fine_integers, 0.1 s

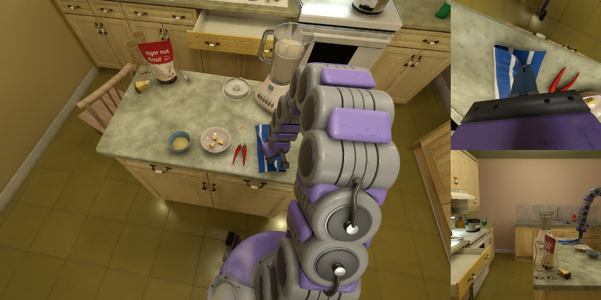R 461 107 1013, 0 -1 -100, -64 77 -1, 2. Base. Camera 37 164 1784, 46 16 -87, 32 -95 0
46102,10726,101337,10633,-29558,97,229,0,0,0

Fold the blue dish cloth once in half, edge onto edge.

45204,11551,100936,10046,-29747,104,42,0,5,0
